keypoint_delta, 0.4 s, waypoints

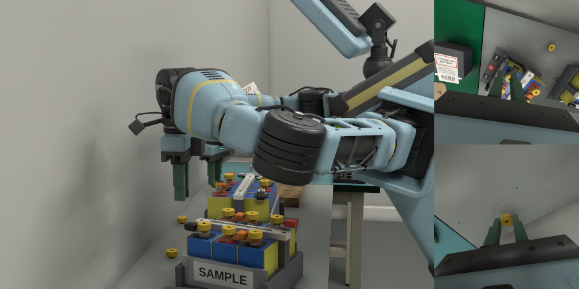R -17 469 1878, -3 100 2, -53 0 -85, 25. L -74 308 1136, 0 100 0, 19 0 98, 16. Base. Camera 511, 0 18 98, 100 2 0

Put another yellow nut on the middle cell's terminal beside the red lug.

R511426376479500476519500512 L500500500 B500500500
